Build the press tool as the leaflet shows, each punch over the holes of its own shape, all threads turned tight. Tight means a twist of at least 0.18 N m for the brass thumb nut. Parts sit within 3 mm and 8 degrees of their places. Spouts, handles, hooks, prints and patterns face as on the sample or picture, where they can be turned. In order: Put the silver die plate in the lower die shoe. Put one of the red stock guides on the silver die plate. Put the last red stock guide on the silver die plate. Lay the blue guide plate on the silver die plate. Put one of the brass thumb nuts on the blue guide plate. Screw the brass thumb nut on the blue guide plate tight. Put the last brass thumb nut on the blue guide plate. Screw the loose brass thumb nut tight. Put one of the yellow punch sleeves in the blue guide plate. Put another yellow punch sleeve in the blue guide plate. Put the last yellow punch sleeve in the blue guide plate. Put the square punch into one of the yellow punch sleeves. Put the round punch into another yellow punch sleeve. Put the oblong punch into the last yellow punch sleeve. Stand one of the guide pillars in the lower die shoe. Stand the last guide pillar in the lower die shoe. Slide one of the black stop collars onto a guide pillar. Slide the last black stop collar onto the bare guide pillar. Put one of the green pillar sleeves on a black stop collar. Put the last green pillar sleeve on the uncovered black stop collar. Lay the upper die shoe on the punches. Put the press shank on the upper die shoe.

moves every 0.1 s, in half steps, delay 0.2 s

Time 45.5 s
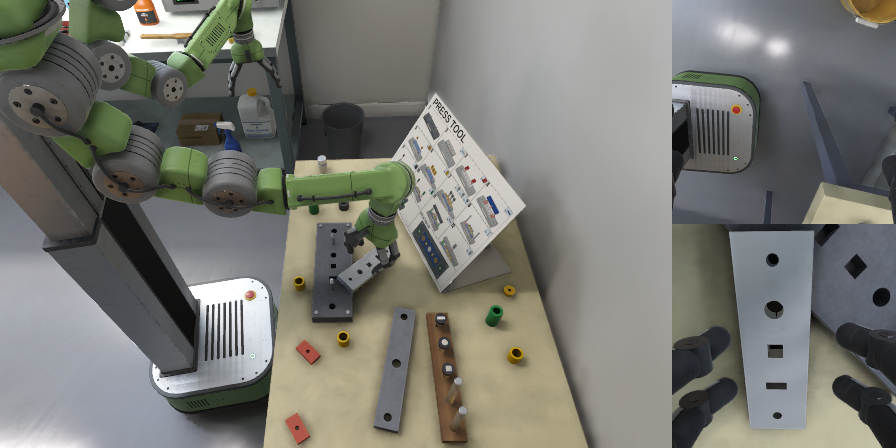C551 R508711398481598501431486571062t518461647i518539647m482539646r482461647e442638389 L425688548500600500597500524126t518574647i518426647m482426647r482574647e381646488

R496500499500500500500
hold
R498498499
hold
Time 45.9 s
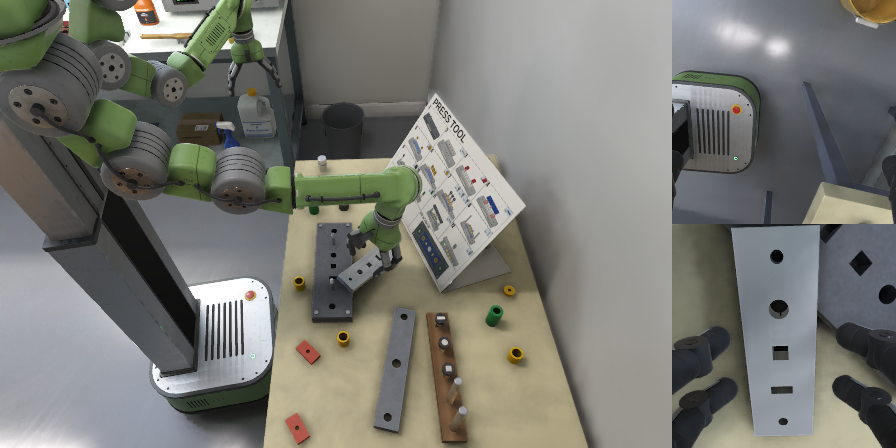C551 R508712398478598501432484572062t518461647i518539647m482539646r482461647e447636389 L425688548500600500597500524126t518574647i518426647m482426647r482574647e381646488

hold
hold
R498498499
hold
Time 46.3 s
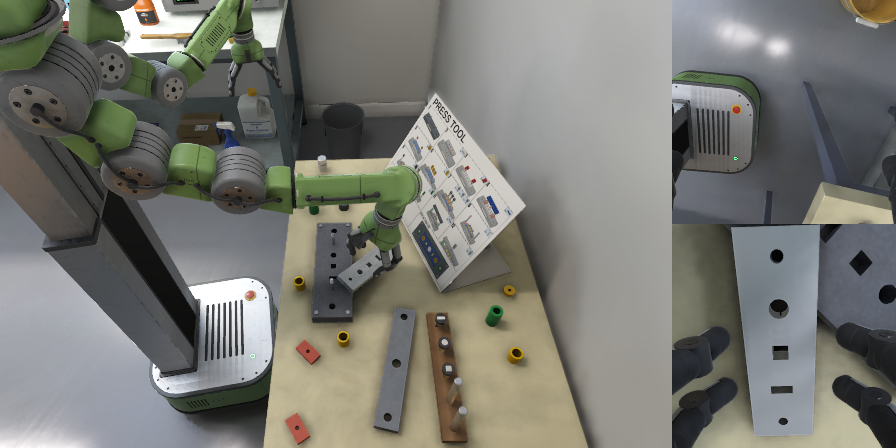C551 R509712398478598500432484572062t518461647i518539647m482539646r482461647e447636390 L425688548500600500597500524126t518574647i518426647m482426647r482574647e381646488

hold
R497504501
R497510501
R497520501
R498528499
R496526499
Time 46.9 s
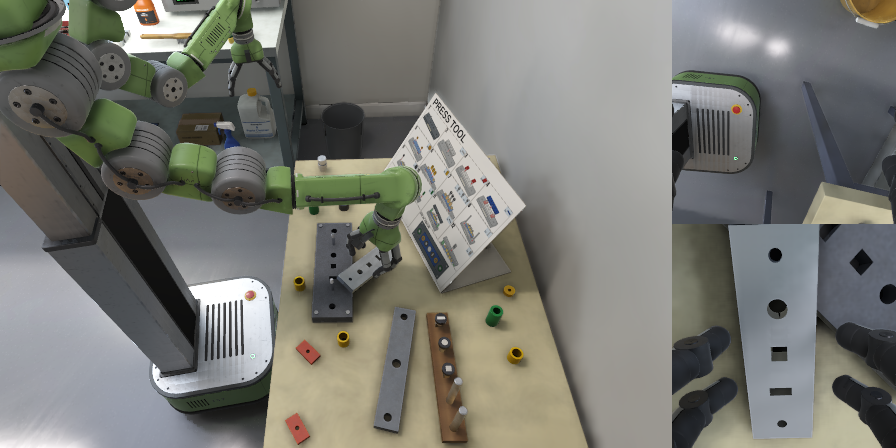C551 R508714398478598500432484571062t518461647i518539647m482539646r482461647e447637390 L425688548500600500597500524126t518574647i518426647m482426647r482574647e381646488

R498516499
R498508499
hold
hold
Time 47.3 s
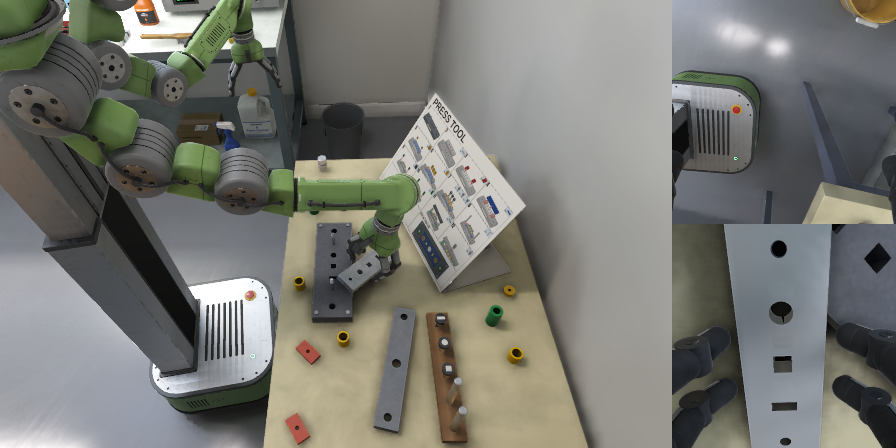C551 R508719398478598500432484572062t518461647i518539647m482539646r482461647e448637390 L425688548500600500597500524126t518574647i518426647m482426647r482574647e381646488

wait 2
R496500499t500503500i500497500m500497500r500503500
Rt500509500i500492500m500492500r500508500
Rt500512500i500488500m500488500r500512500
Rt500504499i500494499m500495499r500506499
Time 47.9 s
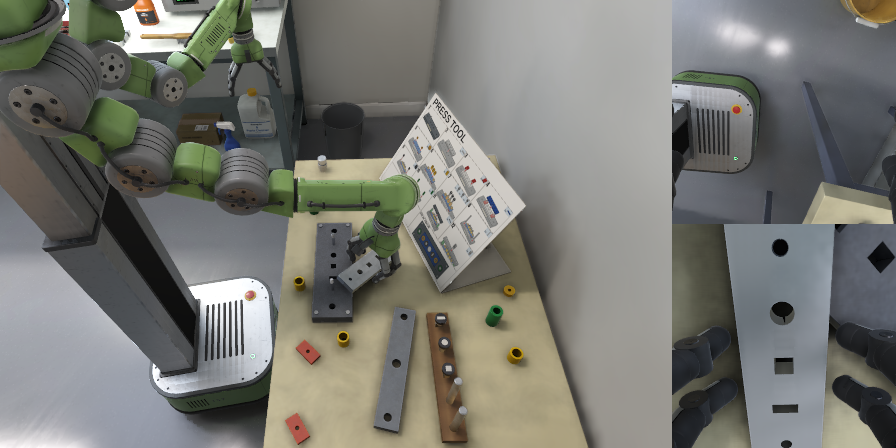C551 R508719398478598500432484572062t518461647i518539647m482539646r482461647e448638390 L425688548500600500597500524126t518574647i518426647m482426647r482574647e381646488

Rt500514496i500479494m500480495r500521494
Rt500527490i500462484m500462485r500538485
Rt500535485i500453476m500453477r500547476
Ri500454477m500454478r500546477
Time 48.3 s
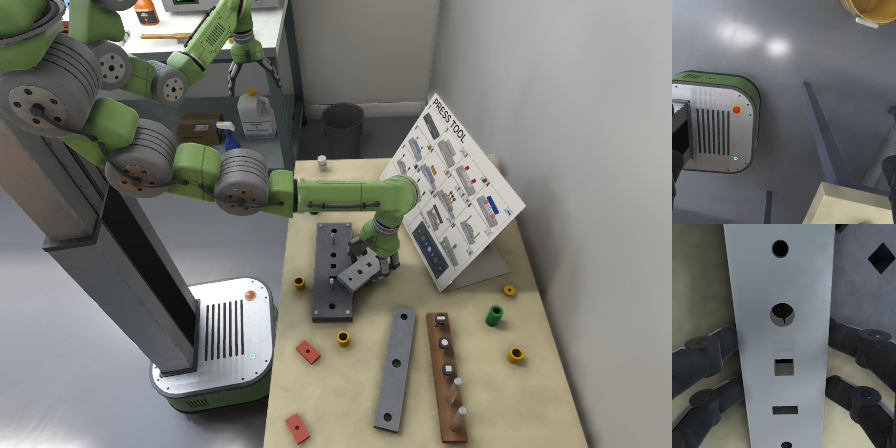C551 R508720398478598500432484572048t518468646i518532646m482532646r482468646e448638390 L425688548500600500597500524126t518574647i518426647m482426647r482574647e381646488

Rr500546478
Rt500533486
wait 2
R498490499
R498480499
R498462499499504497500
R498444499497510497500
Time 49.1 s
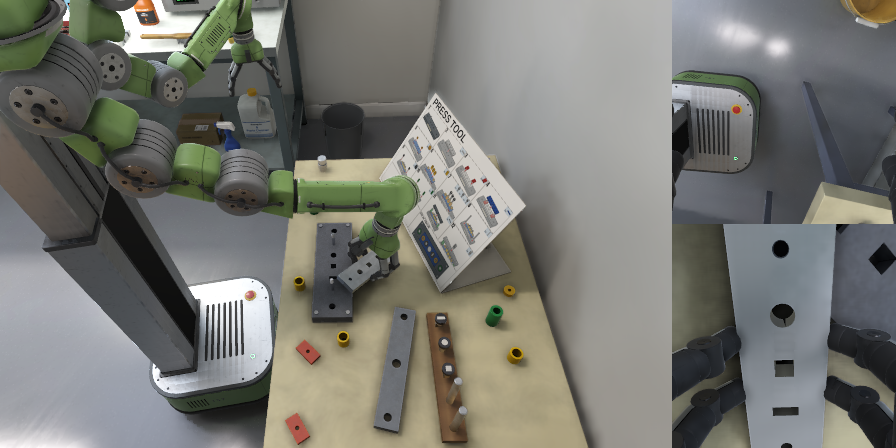C551 R508720398478598501432484571045t518470646i518531646m482531646r482470646e448638390 L425688548500600500597500524126t518574647i518426647m482426647r482574647e381646488

R492444499494524498500
R489442501490542497500
R485454501489560494500
R481468500487574494500
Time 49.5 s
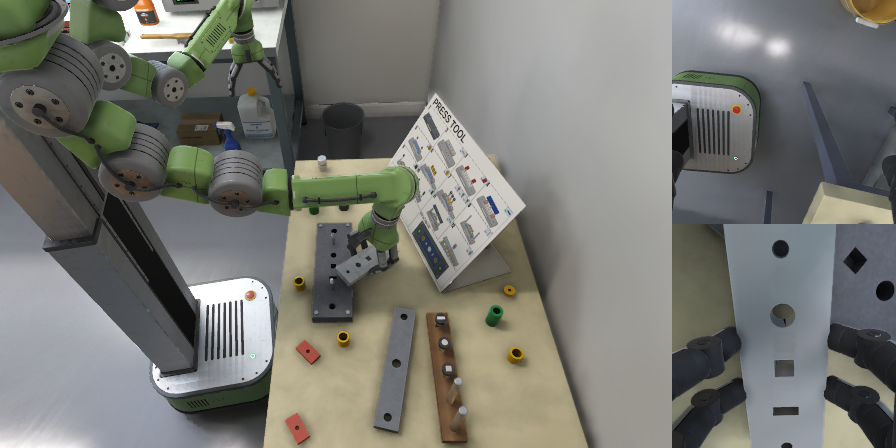C551 R507712398479598500439487578045t518470646i518531646m482531646r482470646e444638389 L425688548500600500597500524126t518574647i518426647m482426647r482574647e381646488

R477478499487580494500
R479478500485582493500
R479480502487582494500
R479480502490582493500
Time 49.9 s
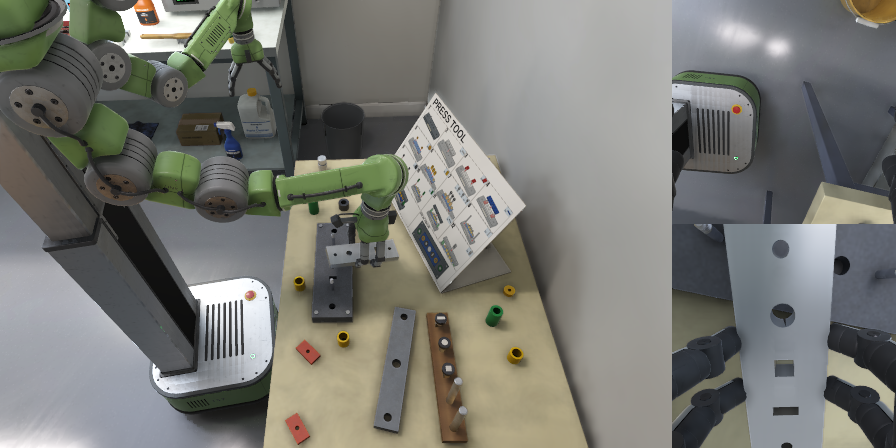C551 R503705398485599501493498600045t518470646i518531646m482531646r482470646e435643389 L425688548500600500597500524126t518574647i518426647m482426647r482574647e381646488

R477480501492582493500
R477480501492584493500
R477480501492584493500
R477482499494582494500
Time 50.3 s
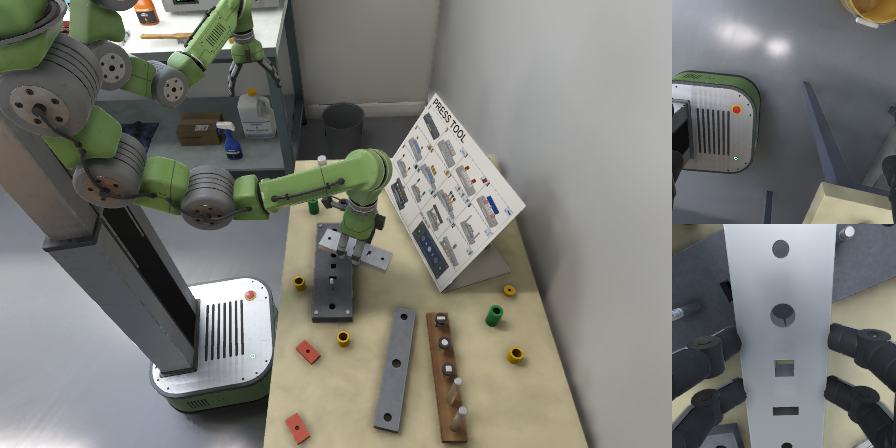C551 R500702398490600500546504589045t518470646i518531646m482531646r482470646e429647388 L425688548500600500597500524126t518574647i518426647m482426647r482574647e381646488

R479482500496582492500
R479482502498580493500
R481488500497570495500
R484496499499556496500
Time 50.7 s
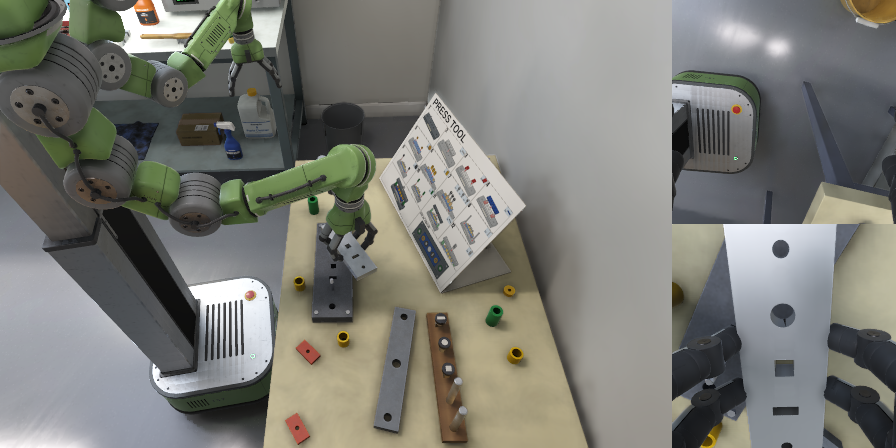C551 R495699398497600500593503537045t518470646i518531646m482531646r482470646e421652388 L425688548500600500597500524126t518574647i518426647m482426647r482574647e381646488

R489500501499536496500
R494502500501520498500
R496500499500508500500
hold
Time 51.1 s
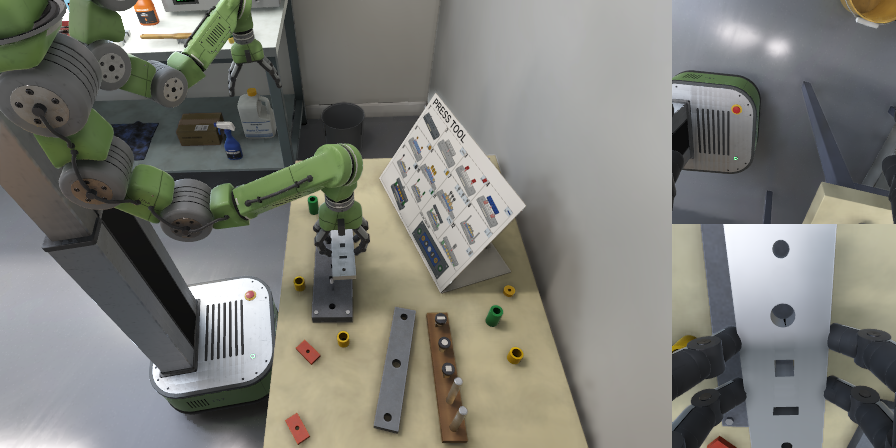C551 R492700399500600500600500501045t518470646i518531646m482531646r482470646e417654388 L425688548500600500597500524126t518574647i518426647m482426647r482574647e381646488

hold
hold
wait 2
R496492501
hold
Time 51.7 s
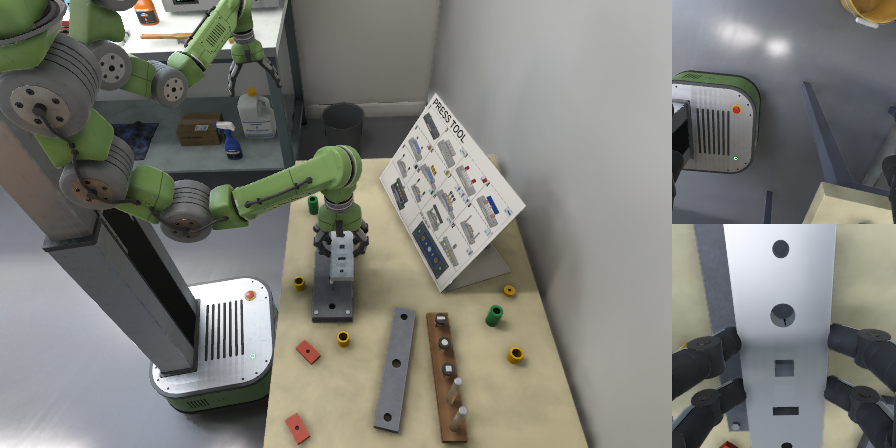C551 R492701398500600500600500499045t518470646i518531646m482531646r482470646e417654388 L425688548500600500597500524126t518574647i518426647m482426647r482574647e381646488

hold
hold
R492496499
R484500499
R475506500499500497500
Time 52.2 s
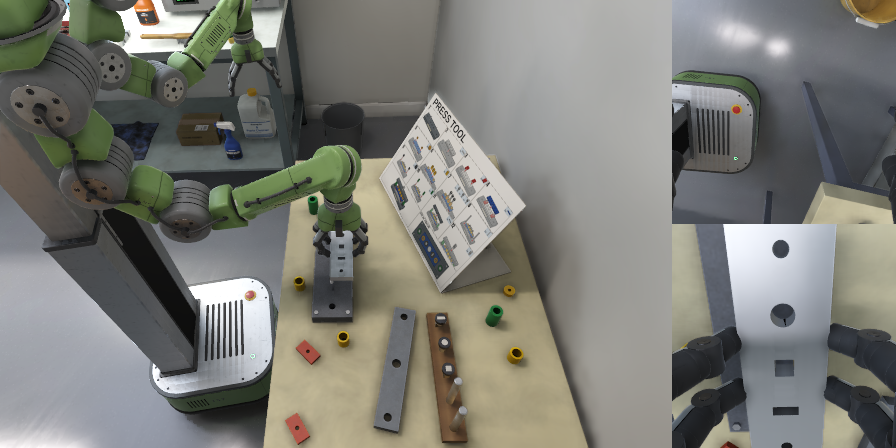C551 R492701398500600500600500499045t518470646i518531646m482531646r482470646e417654388 L425688548500600500597500524126t518574647i518426647m482426647r482574647e381646488

R470508501
R475512500
R485510500
R494508500
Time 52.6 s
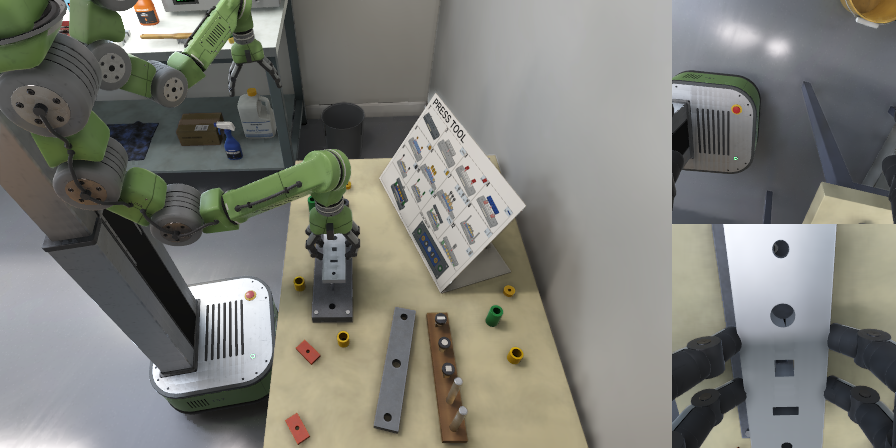C551 R486704398501600499600499499045t518470646i518531646m482531646r482470646e411657387 L425688548500600500597500524126t518574647i518426647m482426647r482574647e381646488

R498508499
R500504500
R498500499
hold
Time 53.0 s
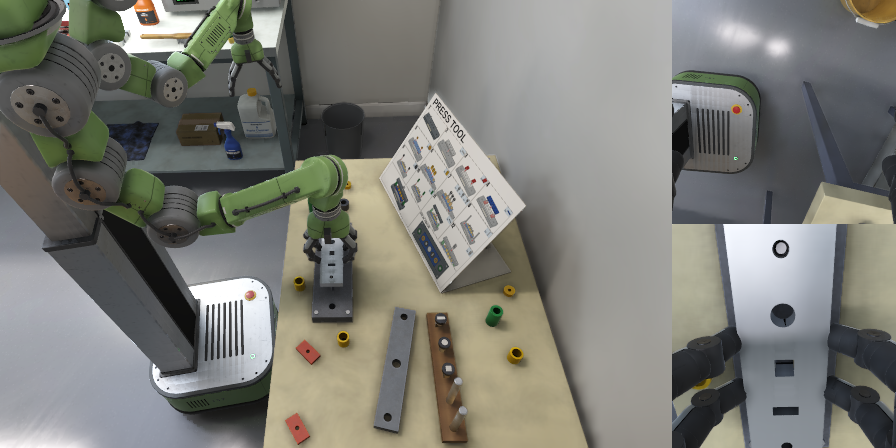C551 R486707398501600499600499499045t518470646i518531646m482531646r482470646e410657387 L425688548500600500597500524126t518574647i518426647m482426647r482574647e381646488

hold
hold
R498500499
R498510499
R498522499
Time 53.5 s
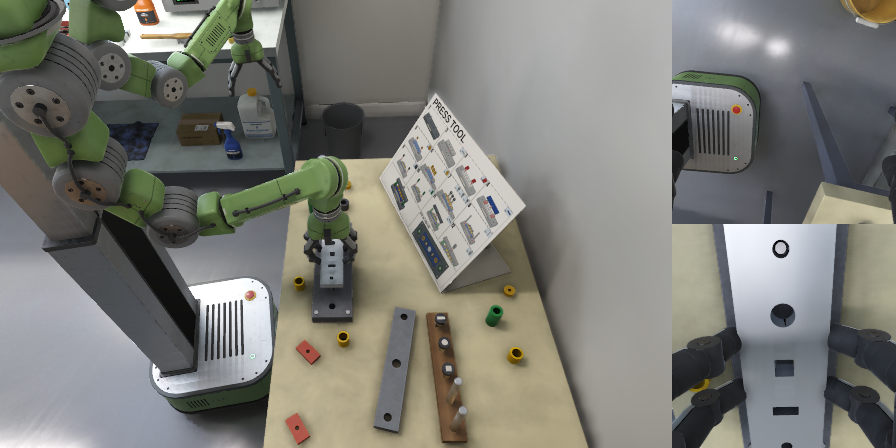C551 R486708398501600499600499499045t518470646i518531646m482531646r482470646e410658387 L425688548500600500597500524126t518574647i518426647m482426647r482574647e381646488

R498528499
R498526499
R498518499
R498508499
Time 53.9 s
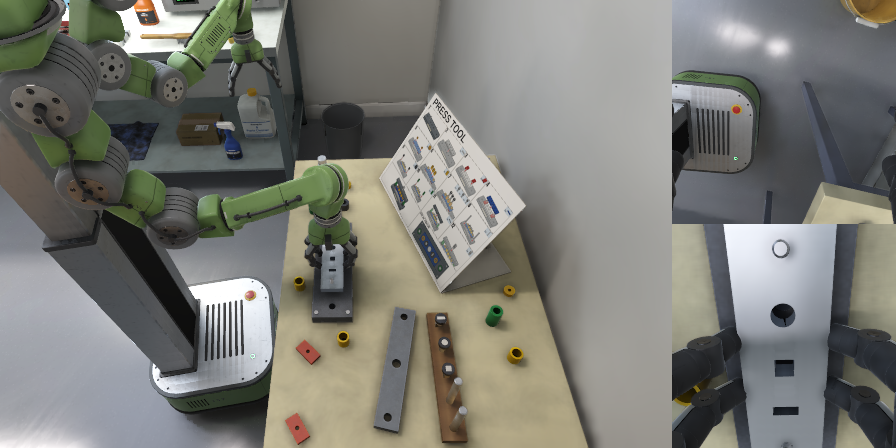C551 R486714398500600499600500499045t518470646i518531646m482531646r482470646e410659387 L425688548500600500597500524126t518574647i518426647m482426647r482574647e381646488

R498500499
hold
R498496499
hold
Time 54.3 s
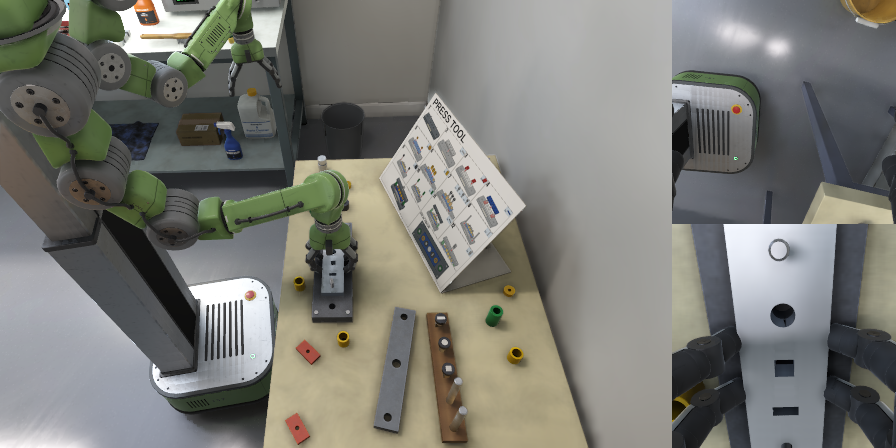C551 R486717398501600499600499499045t518470646i518531646m482531646r482470646e409659387 L425688548500600500597500524126t518574647i518426647m482426647r482574647e381646488

hold
R498500499t500517495i500474492m500474492r500525492
Rt500501500i500499500m500499500r500501500
Rt500499500i500501500m500501500r500499500
Rt500499500i500501500m500501500r500499500
R498500499t500499500i500501500m500501500r500499500
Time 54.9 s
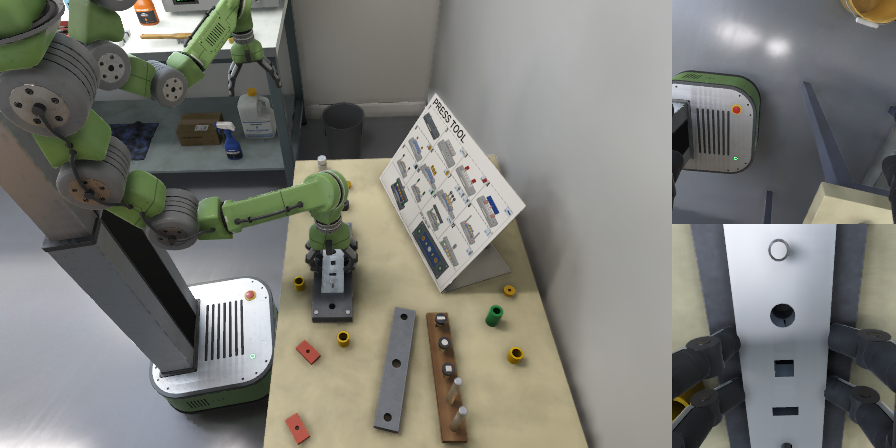C551 R486717398501600499600499499048t518468646i518532646m482532646r482468646e410659387 L425688548500600500597500524126t518574647i518426647m482426647r482574647e381646488

Rt500498500i500502500m500502500r500498500
Rt500494500i500506500m500506500r500494500
R498498499t500493500r500493500
R498492499t500496500r500495500
R497482497t500499501r500498501
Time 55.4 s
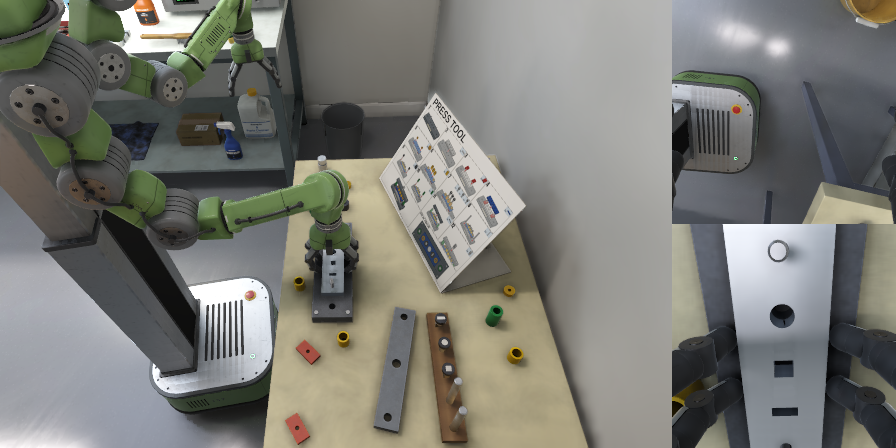C551 R486718399501600499600499499057t518463646i518536646m482536646r482464646e410659387 L425688548500600500597500524126t518574647i518426647m482426647r482574647e381646488

R496468494
R494456487500496500500m500501501
R489452467499486502500
R485452443499476502500
